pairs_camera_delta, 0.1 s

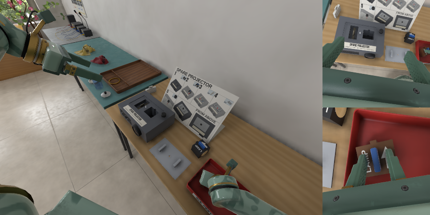R 218 301 550, 21 34 92, 89 32 -32, 34. L -229 -123 430, 60 15 78, 61 55 -57, 110. Base. Camera 671, 0 -71 -70

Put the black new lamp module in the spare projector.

R: position x=+0 y=-14 z=-13 rotation rx=+0.0 ry=-0.2 rz=-0.2 | base forward=+0 left=+0 turn_left=+0.0
